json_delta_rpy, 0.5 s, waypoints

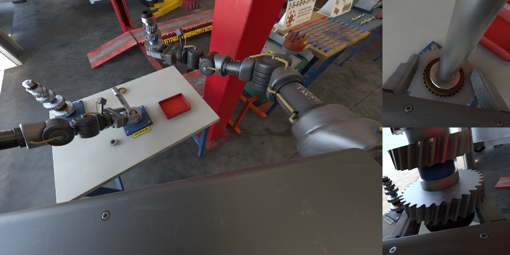R 763 55 277, 50 86 1, 86 -50 0, 63. L 570 229 75, 64 -54 -54, -64 -77 0, 75. Base. Camera 120 -12 612, 49 -9 -87, -17 -98 0

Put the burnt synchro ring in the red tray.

{"right": {"position": {"x": -5.4, "y": 0.5, "z": 10.6}, "rotation": {"roll": 0.3, "pitch": -0.4, "yaw": 0.0}, "grip": 0.48}, "left": {"position": {"x": -2.8, "y": 0.8, "z": 2.8}, "rotation": {"roll": 0.0, "pitch": -0.2, "yaw": 0.0}}}
